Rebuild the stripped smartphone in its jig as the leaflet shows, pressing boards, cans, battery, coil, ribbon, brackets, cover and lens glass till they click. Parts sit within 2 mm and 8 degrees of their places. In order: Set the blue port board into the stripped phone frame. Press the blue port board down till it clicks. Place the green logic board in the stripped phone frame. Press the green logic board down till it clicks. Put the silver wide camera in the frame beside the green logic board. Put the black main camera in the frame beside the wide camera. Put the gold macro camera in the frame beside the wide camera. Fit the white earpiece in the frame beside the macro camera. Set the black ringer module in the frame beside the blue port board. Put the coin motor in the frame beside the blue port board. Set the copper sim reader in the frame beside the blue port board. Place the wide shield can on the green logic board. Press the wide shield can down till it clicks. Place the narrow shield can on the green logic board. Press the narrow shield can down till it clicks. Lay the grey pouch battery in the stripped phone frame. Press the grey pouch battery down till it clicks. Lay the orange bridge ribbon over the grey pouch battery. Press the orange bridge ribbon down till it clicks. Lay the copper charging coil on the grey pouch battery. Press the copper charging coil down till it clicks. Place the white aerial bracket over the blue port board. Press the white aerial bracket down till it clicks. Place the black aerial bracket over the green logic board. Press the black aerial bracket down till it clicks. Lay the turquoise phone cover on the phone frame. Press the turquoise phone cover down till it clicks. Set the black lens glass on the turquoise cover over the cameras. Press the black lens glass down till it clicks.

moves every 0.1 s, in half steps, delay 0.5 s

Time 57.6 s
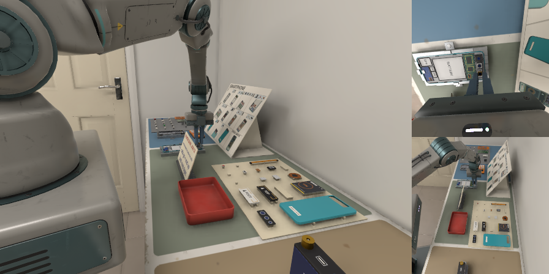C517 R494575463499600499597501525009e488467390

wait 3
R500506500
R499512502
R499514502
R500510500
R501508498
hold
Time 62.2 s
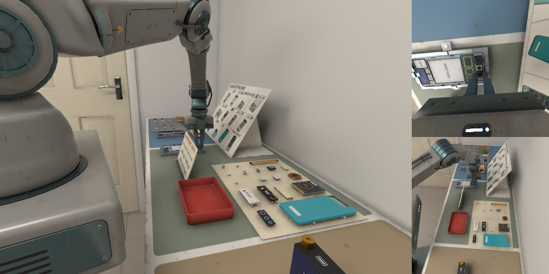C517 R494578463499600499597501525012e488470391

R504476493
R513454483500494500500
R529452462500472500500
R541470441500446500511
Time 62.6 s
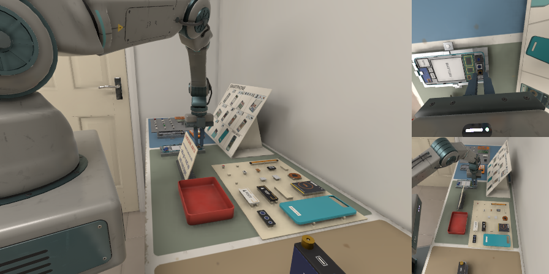C517 R494576463499600500597501525012e488468391

R553480425501432498500e557466435
R558482416501428498500
R561484411500428500500
R561488411500428500500
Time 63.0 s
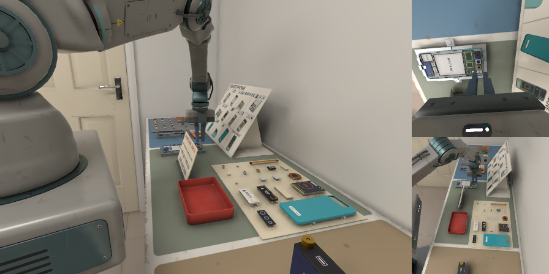C517 R495570461499600500596501529012e489464389

R561494413500428500500
R561500411500428500500
R563506411498428499500
R563510411498430499500
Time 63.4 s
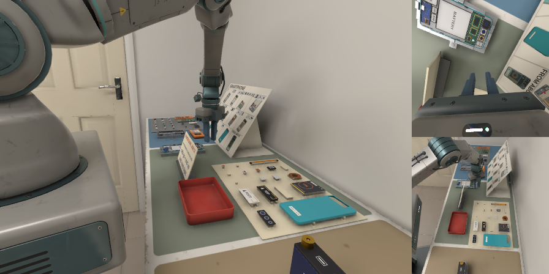C517 R508565442500600500566500575023e502455372

R557512418499432502500
R551512427499436502500
R534520449500458500500
R517526474498482499500e518520480
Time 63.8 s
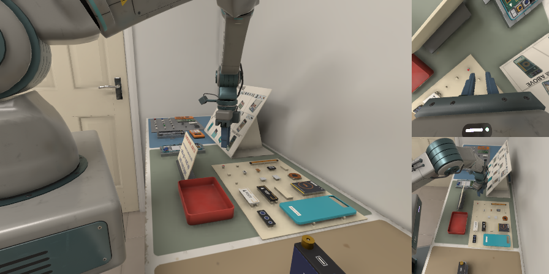C517 R519565426500600500526500596023e510452359

R505524491498494499500
R502516499
R500508500
hold
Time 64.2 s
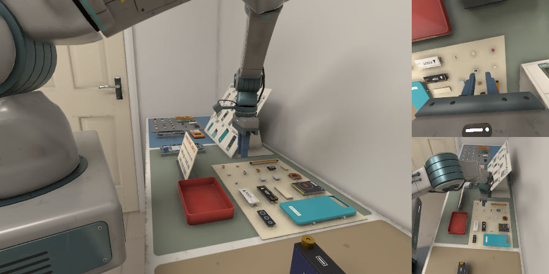C517 R532568409499600500478500597023e519455341

R500500500
hold
hold
hold
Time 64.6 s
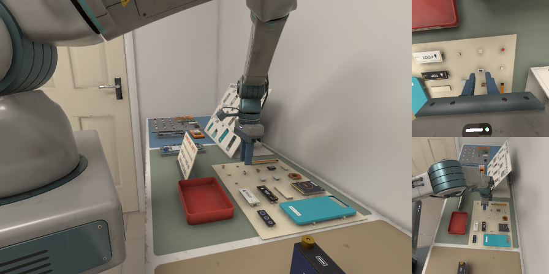C517 R532572408499600499475501597023e521457341

hold
R500520500
R498538501
R498538501
R500526500
R500514500
R500508500
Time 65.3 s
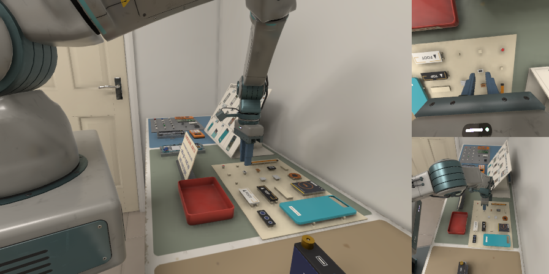C517 R532572408499600499475501597023e521458342

hold
hold
R501500498500500500489
hold
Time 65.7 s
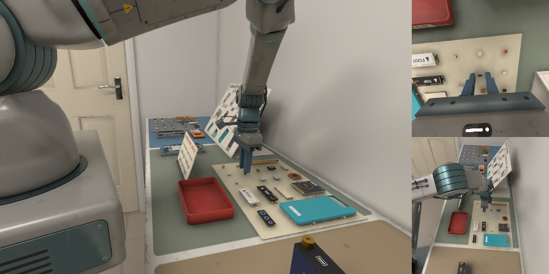C517 R532579408499600499475501597023e522462344

hold
hold
hold
hold
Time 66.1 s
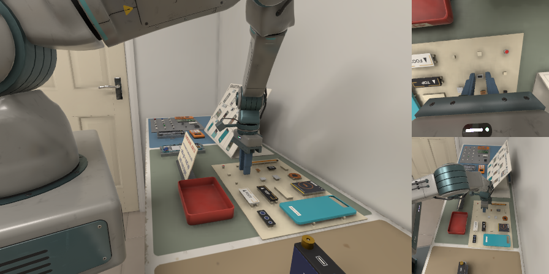C517 R532580408499600499475501597023e522462344

R497474503
R493448511500504500500
R480444530501522498500
R464460550500544500500
R450470571500562500500
R443474582502570501500
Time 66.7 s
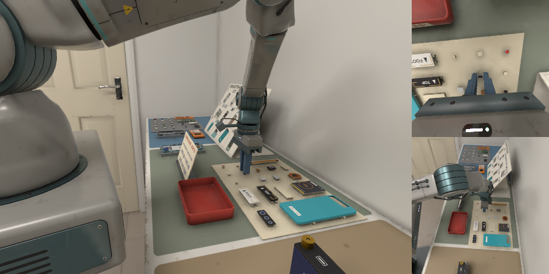C517 R532580408499600499475501597014e522462344

R437480587502574501500
R437486589500576500500e452500576
R436494590500576500500
R436502590500574500500
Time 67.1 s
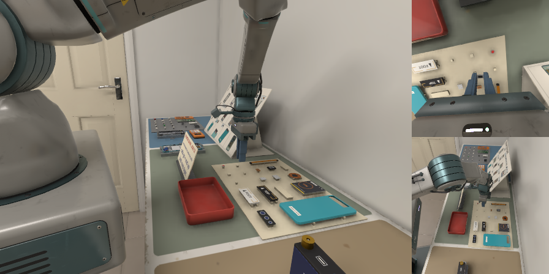C517 R527570415499600499497501600014e516454350

R437510589500574500500
R437514587500574500500
R443516580500574500500
R450518569499570502500
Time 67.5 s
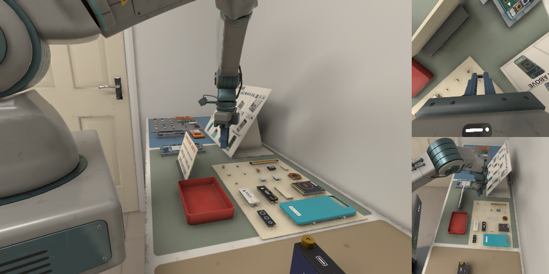C517 R514566434500600500549500587014e506454367

R467526547499544502500
R481532526502516501500
R494526509
R499516502
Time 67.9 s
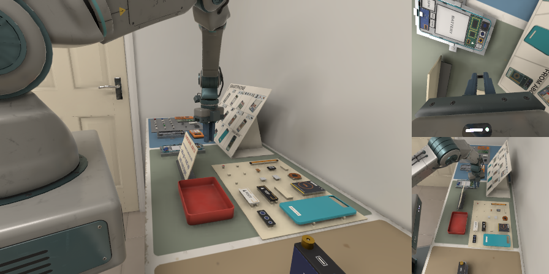C517 R502567450500600499583501556014e497458379

R502508501
hold
hold
hold
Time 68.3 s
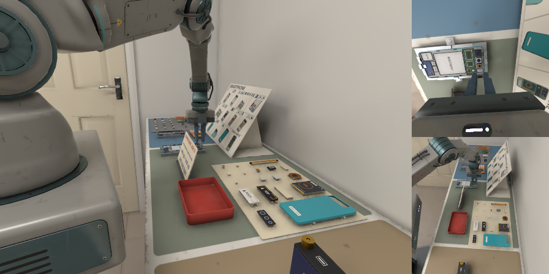C517 R494574461499600499597501525014e489466389

hold
hold
hold
hold
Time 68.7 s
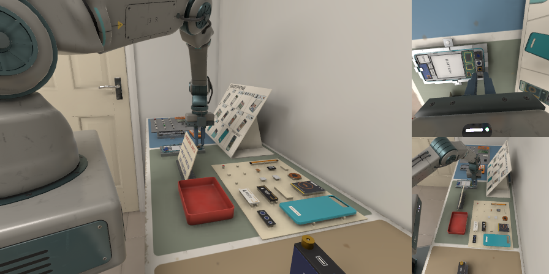C517 R494575461499600500597501526014e489466389

hold
R498504499
R498510499
R500514500
R500512500500502500500
R500506500
R500504500
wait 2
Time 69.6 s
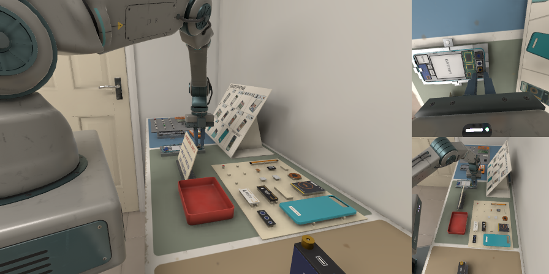C517 R494577461499600500597501526014e489467390

R501500498
R501502498
R500504500
R500504500
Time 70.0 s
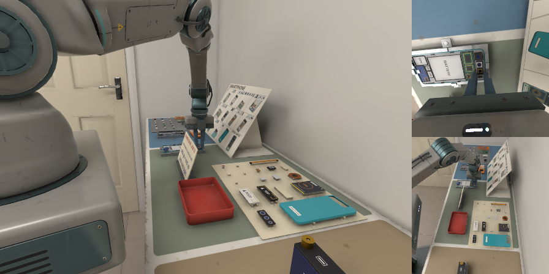C517 R494578462499600500597501525014e489468390

hold
hold
R500502500500500500503
hold
R500500500
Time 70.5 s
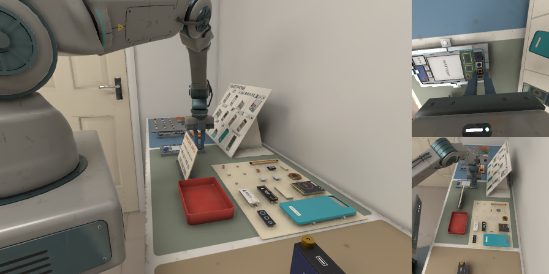C517 R494578461499600500597501525014e489468390

R500494500
R500490500
R501488498
R501492498
hold
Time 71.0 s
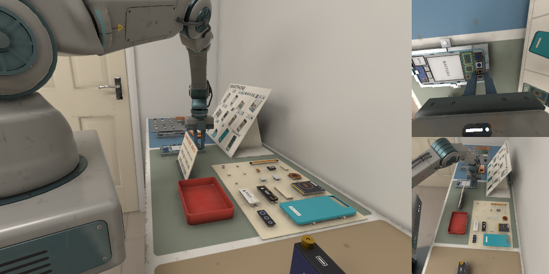C517 R494579462499600500597501525017e489469390

hold
R507476498
R515454490500504500500
R536452474500524500500e518464472
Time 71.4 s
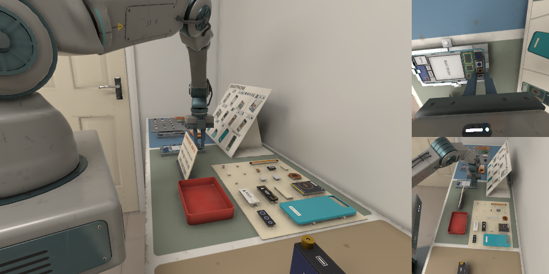C517 R494577461499600500597501525017e489467390

R557470457500544500509
R574480448500558500500
R582480441500562500500
R585482438500562500500
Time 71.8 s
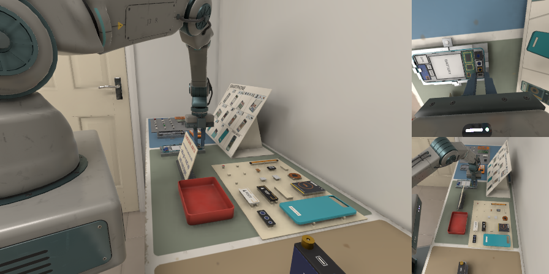C517 R495575461499600500597501525017e489466389

R588486437500562500500
R588492437500562500500
R587494439500562500500
R585500438498560499500
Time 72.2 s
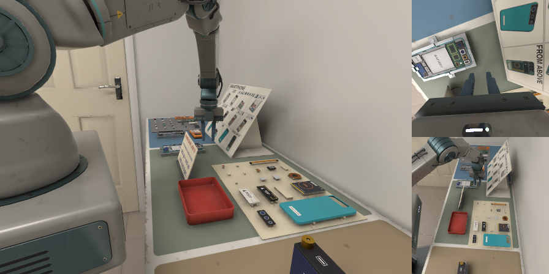C517 R507567452500600500600500492026e495457380

R587504439498560499500
R587508439500560500500
R585510438500562500500
R580512441500560500500
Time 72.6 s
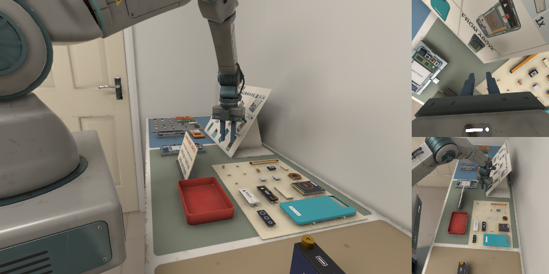C517 R526565439500600500586500449026e500453373

R570512448500556500500
R546518467500534500500
R524524482500514500500e519522493
R508524494
